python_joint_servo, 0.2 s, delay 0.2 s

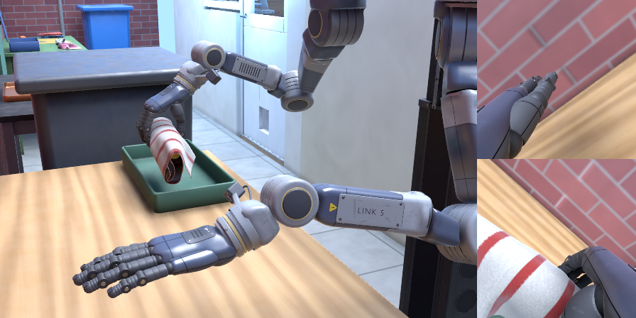R joints 90 49 -79 110 51 -68 2, 467 -347 927, 11 1 -99, 99 12 11, 57, tips 19 1 124, 20 75 126, 4 73 126, -13 71 122, -28 69 110. L joints 55 26 -62 90 9 -38 15, 621 248 874, 47 0 -88, -88 0 -47, 30, tips 56 -104 74, 27 -143 97, 4 -153 102, -18 -145 97, -40 -123 85. Torso joints 582. Base. Camera 724 870 1287, -33 -89 -31, -94 35 0
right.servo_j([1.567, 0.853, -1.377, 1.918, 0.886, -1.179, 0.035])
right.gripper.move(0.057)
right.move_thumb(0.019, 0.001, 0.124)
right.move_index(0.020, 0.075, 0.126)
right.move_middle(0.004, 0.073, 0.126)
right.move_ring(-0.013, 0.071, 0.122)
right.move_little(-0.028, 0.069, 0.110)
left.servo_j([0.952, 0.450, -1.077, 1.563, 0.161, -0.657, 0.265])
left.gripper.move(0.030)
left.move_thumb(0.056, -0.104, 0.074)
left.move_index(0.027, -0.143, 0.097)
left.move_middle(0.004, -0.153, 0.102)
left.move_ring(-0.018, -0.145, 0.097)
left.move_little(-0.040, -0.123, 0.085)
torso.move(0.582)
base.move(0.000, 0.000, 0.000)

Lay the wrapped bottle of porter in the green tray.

right.servo_j([1.807, 0.817, -1.436, 1.860, 1.026, -1.129, -0.240])
right.gripper.move(0.043)
right.move_thumb(0.018, 0.043, 0.118)
right.move_index(0.020, 0.052, 0.120)
right.move_middle(0.004, 0.059, 0.122)
right.move_ring(-0.012, 0.064, 0.120)
right.move_little(-0.028, 0.067, 0.110)
left.servo_j([0.952, 0.449, -1.077, 1.559, 0.161, -0.654, 0.264])
left.move_middle(0.005, -0.153, 0.102)
left.move_ring(-0.018, -0.144, 0.098)
torso.move(0.583)
